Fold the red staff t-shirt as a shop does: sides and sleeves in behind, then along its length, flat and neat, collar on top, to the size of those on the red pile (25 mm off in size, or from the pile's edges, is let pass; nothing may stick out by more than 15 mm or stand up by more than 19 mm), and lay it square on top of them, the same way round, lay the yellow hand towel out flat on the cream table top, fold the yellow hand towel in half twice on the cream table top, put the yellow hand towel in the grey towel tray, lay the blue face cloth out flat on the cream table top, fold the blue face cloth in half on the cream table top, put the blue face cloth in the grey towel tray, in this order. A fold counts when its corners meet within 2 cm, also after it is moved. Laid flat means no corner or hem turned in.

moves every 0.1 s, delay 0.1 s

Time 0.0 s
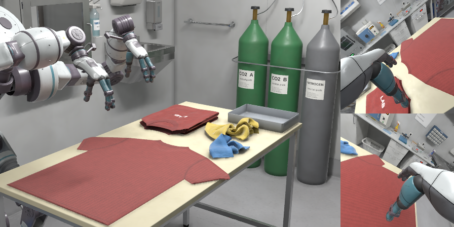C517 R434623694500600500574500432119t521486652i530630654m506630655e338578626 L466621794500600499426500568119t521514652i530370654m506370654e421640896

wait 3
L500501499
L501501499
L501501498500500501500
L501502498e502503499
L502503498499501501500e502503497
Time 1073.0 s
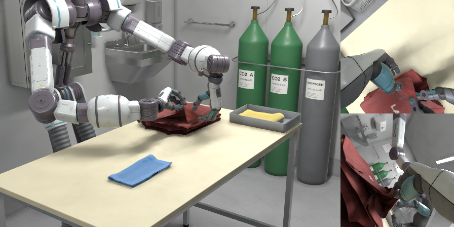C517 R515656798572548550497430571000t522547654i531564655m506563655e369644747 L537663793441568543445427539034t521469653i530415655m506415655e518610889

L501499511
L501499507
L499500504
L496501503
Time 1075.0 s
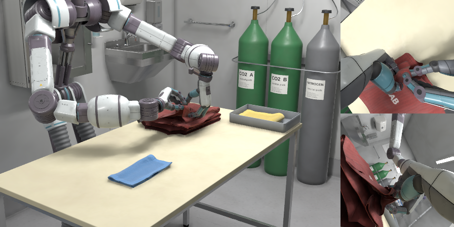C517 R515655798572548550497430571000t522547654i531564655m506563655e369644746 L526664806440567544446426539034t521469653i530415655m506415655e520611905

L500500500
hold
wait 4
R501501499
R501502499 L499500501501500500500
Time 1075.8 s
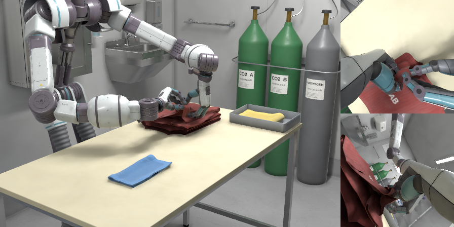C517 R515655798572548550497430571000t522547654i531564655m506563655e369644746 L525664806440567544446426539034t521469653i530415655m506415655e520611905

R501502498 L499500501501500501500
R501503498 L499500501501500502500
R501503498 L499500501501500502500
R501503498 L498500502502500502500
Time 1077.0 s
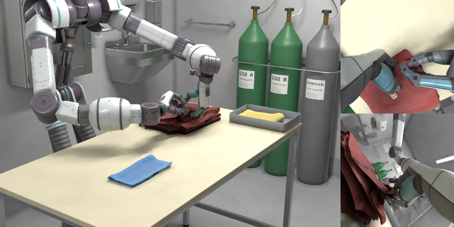C517 R517659795572548550497430571000t522547654i531564655m506563655e371645748 L524664808435559547452420535034t521469653i530415655m506415655e521608904

R500501499
hold
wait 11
Lt500496500i500501500m500502500
L501500500t500493500i500505500m500505500
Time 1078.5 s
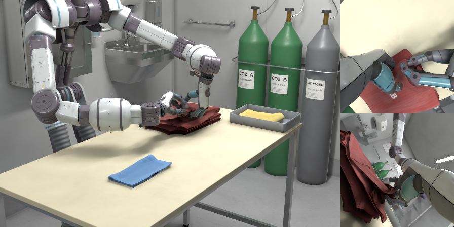C517 R517660794572548550497430571000t522547654i531564655m506563655e371645748 L523664808435559547452419534034t521469653i530415655m506415655e521608904

L501501500m500505500
L501501499t500495500i500505500m500505500
L501501499t500495500i500505500m500505500
Lt500495500i500505500m500505500
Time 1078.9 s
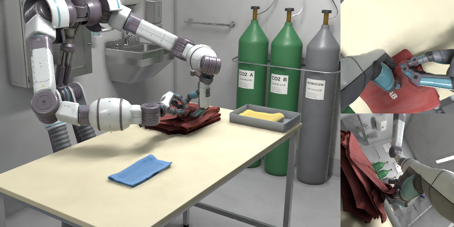C517 R517660795572548550497430571000t522547654i531564655m506563655e371645748 L524664808435559547452419534022t521462654i530420655m506420655e521608903

Lt500495500i500505500m500505500
Lt500495500i500506500m500505500
Lt500495500i500506500m500505500
Lt500495500i500506500m500506500
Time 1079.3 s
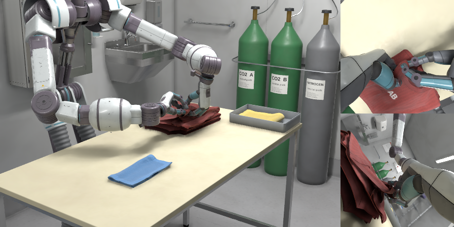C517 R517660794572548550497430571000t522547654i531564655m506563655e371645748 L524664808435559547452419534009t522456654i530426655m506427655e521608903

Lt500495500i500506500m500506500
Lt500494500i500507500m500506500
Lt500493499i500508499m500506499
Lt500495499m500504499
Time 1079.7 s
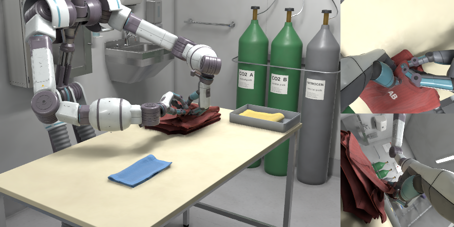C517 R517660795572548550497430571000t522547654i531564655m506563655e371645748 L524664808435559547452419534001t522453654i530431656m506433655e521608903

Lt500488497i499509497m500504498
Lt501481494i499513495m501506497
Lt502477492i499516494m501507496
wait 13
Rt501517494i498490496m500498497
Rt500501498i499508501m500510500
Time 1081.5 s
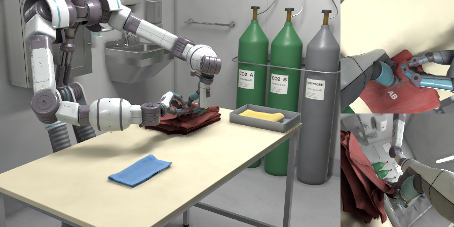C517 R517660795572548550497430571000t522547654i531564655m506563655e371645748 L524664808435559547452419534000t521452654i531433656m506435655e521608903

Rt500485500i499518501m500524502
Rt500479500i500522499m500518500
Rt500480500i500519499m500513499
Rt500491500i500509499m500506499
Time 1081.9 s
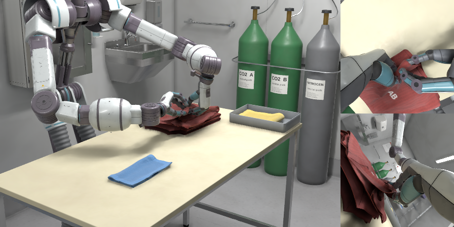C517 R517660794572548550497430571024t521536654i530579656m506582656e371645748 L524664808435559547452419534000t521452654i531433656m506435655e521608903

Rt500498500
hold
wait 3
R500500499
R499500499
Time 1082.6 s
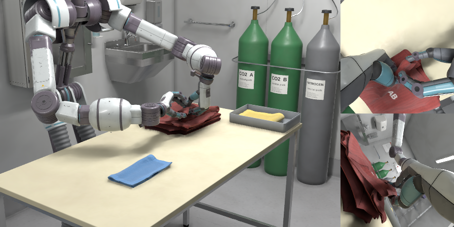C517 R517660794572548550497430571040t521528653i530588655m506588655e371645748 L524664808435559547452419534000t521452654i531433656m506435655e521608903

R499500499
hold
R500500499
hold
R499500499
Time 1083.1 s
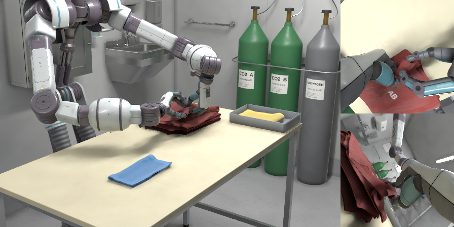C517 R517660794572548550497430571040t521528653i530588655m506588655e371645748 L524664808435559547452419534000t521452654i531433656m506435655e521608903

hold
hold
R499500498
R497500496e497497497
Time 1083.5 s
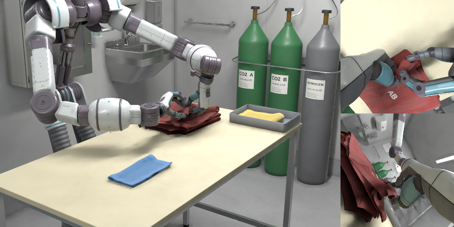C517 R516660793572548550497430571040t521528653i530588655m506588655e371645748 L524664808435559547452419534000t521452654i531433656m506435655e521608903

R495501493e495497496
R494501491e494498496
R493501490e493498496 L500501500
R492500489
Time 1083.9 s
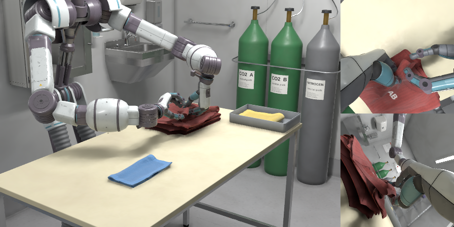C517 R514660790572548550497430571040t521528653i530588655m506588655e369644746 L524665808435559547452419534000t521452654i531433656m506435655e521608903

R492500489
R492502490
R494501492
R495500493
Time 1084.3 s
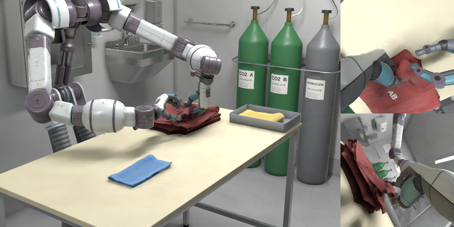C517 R511660786572548550497430571040t521528653i530588655m506588655e366644745 L524665808435559547452419534000t521452654i531433656m506435655e521608903

R497500495
hold
hold
hold
hold
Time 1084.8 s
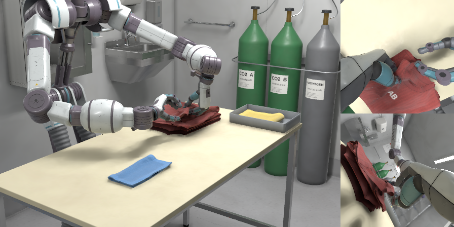C517 R510661784572548550497430571040t521528653i530588655m506588655e365643745 L524665808435559547452419534000t521452654i531433656m506435655e521608903

hold
R499500500 L500499500
R498500500501500501500 L500498500
R497501500502500503500 L501496500
R496501500502500505500 L501495500
R495502500503501506500e495494494 L501494500e503494500
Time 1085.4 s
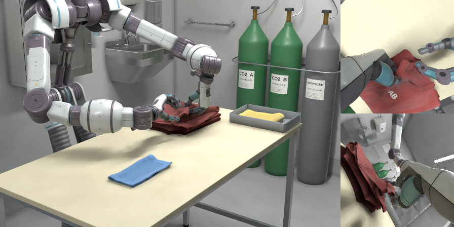C517 R509661784571548551499429570040t521528653i530588655m506588655e364643744 L524664808435559547452419534000t521452654i531433656m506435655e521608903

R494502500504501507500e494494493 L501493500e504490500
R492502500504500508500e494495494 L502492500e505488501
R491503500504500509500 L502491500e505488501
R491503500504501510500 L502490500500499501500e504491500
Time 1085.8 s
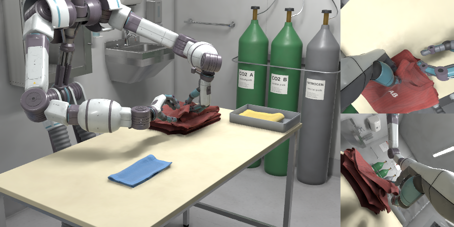C517 R506662785566553553507426566040t521528653i530588655m506588655e362641742 L525661808435559547452419534000t521452654i531433656m506435655e523604903

R491503500505501510500 L502490500
R491503500505500510500 L501490500
R492503500505500510500 L501489500
R492502500505501509500 L502490500e503491500
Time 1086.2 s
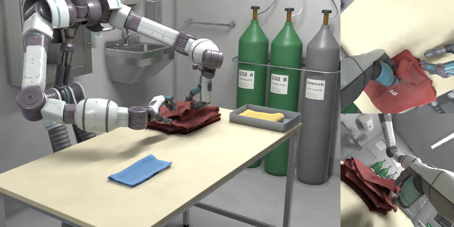C517 R502663785558559556519423561040t521528653i530588655m506588655e359639739 L525656808434559547452419534000t521451654i531433656m506435655e524601904

R492503500504501509500 L502492500e505488500
R493503500504500508500 L502491500e505487500
R493503500504500507500 L502492501e504489500
R494502500503500506500 L502493501e503492500
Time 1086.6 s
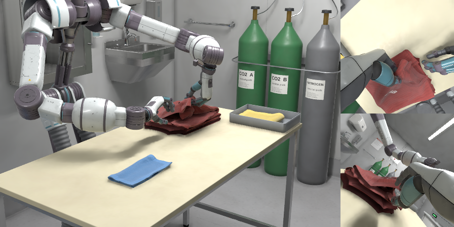C517 R498665785550562560530423556040t521528653i530588655m506588655e357637737 L526652808434559547452419534000t521451654i531433656m506435655e526597904

R495502500502500506500 L501495500
R497501500502500504500 L500497500
R499500500501500502500 L501497500
R499500500
